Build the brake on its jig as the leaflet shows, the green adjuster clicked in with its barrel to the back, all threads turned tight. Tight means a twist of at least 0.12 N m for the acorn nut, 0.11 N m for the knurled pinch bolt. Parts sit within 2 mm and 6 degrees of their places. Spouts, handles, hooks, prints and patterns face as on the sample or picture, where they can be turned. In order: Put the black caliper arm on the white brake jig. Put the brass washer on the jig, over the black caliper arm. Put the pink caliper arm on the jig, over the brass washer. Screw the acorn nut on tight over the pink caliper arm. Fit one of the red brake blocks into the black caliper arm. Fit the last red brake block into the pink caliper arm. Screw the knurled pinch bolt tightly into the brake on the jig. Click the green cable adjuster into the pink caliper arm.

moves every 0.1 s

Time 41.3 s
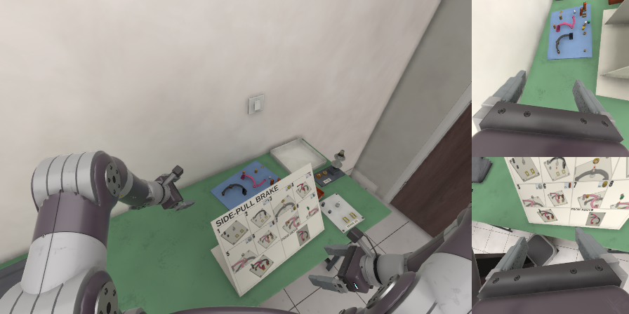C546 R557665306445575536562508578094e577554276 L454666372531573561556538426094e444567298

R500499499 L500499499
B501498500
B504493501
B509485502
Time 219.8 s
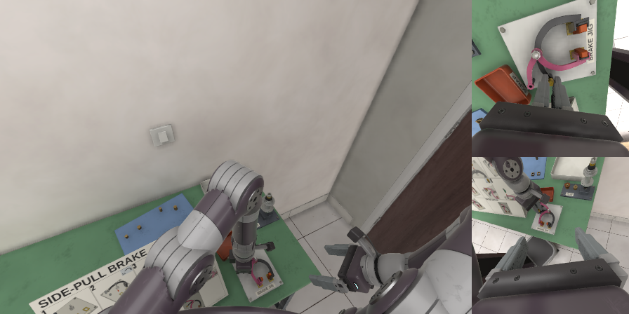C546 R557665306445575536562508578094e577553276 L506718323501600500490500401011e499591315

L499499499500554500500
L499499499500554500500
L500499500500554500500
L500499500500554500500
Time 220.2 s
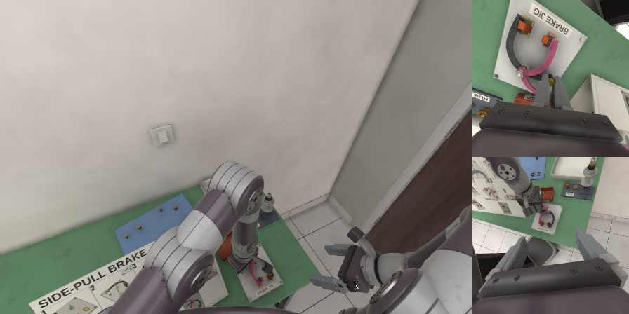C546 R557665306445575536562508578094e577553277 L506718323500600500420500440011e500591315

L500499500500554499500
L500499500499554499500e496501496
L500499500499554500500
L500499500499554499500
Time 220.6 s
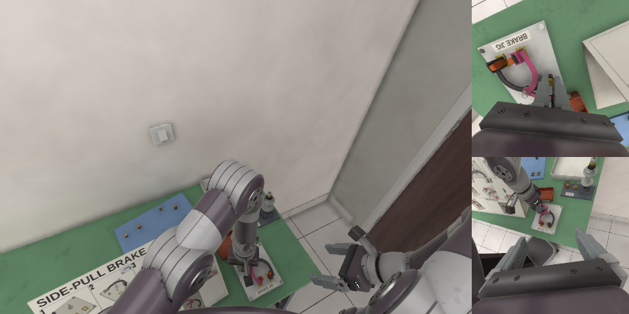C546 R557663306445575536562508578094e576552276 L506716323500600501402500517011e499590315

L500499499499554499500
L500499499499551500500
L500499499499538500500
L500499499499524500500
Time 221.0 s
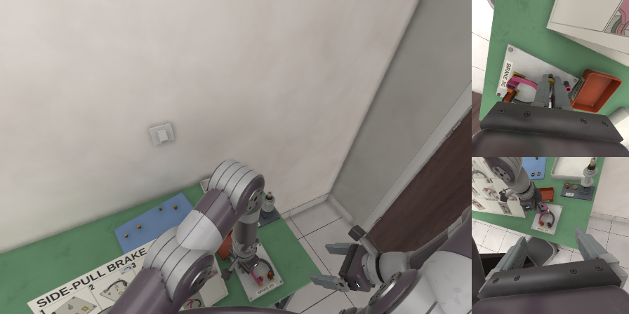C546 R557663306445575536562508578094e576552275 L506716323500600501433499575011e500590314

L500499499499518499500
L500499499499516499500
L500499499499510500500
hold
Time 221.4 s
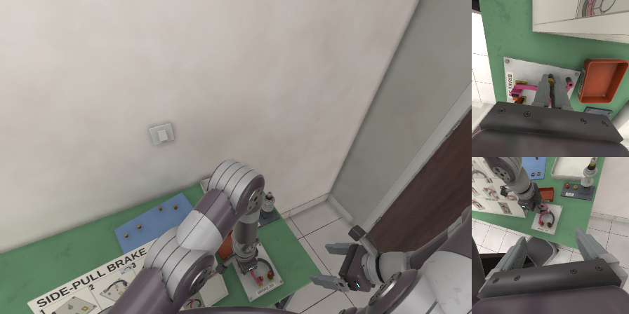C546 R557663306445575536562508578094e576552276 L506716323499600501457499590011e500590315

L500499499499500499500
hold
hold
L500499499499499499510
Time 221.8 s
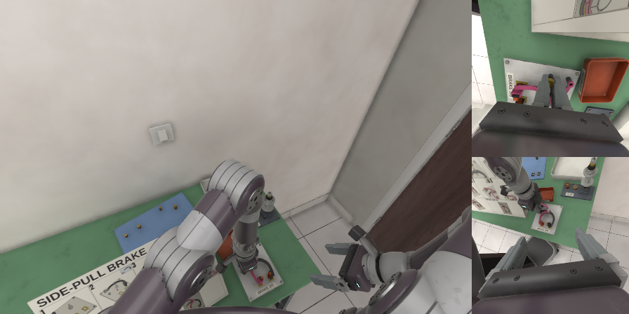C546 R557663306445575536562508578094e576552276 L506716323499600500458499591011e500590315

L500499499498498499507
L499500498498492499500
L499500499499484499500
L499499499500468499500
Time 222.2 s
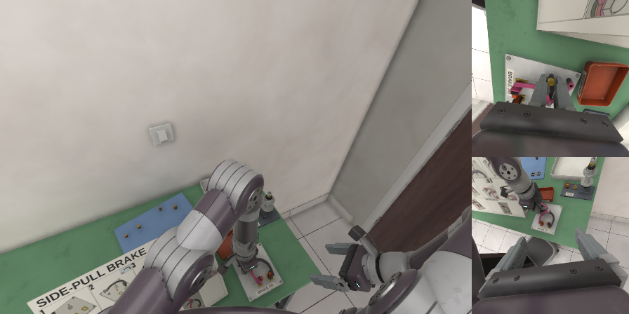C546 R557663306445575536562508578094e576552276 L506716323500600499447501585018e499590315

L499499499500453499500
L499499499500447500500
L499499500500446500500
L499499500500446500500
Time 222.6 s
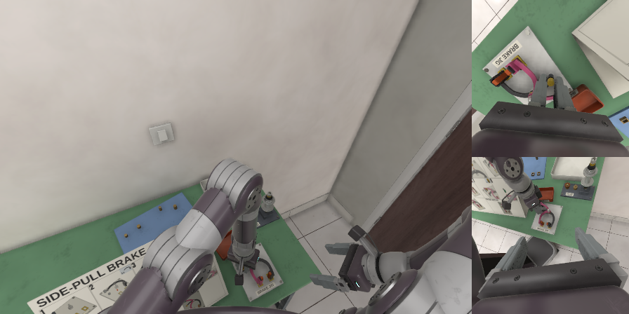C546 R557663306445575536562508578094e576552276 L506716323501600499403501526018e499590315

L499499500500446500500
L499499499500446500500
L500499499500446501500
L500499500500446501500
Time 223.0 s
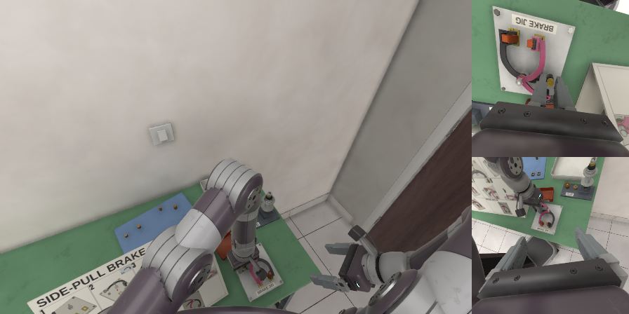C546 R557663306445575536562508578094e576552276 L506716323501600500415501447018e499590315

L499499500500446501500
L499500500500447501500
L500500499499448501500
L500499499499448501500
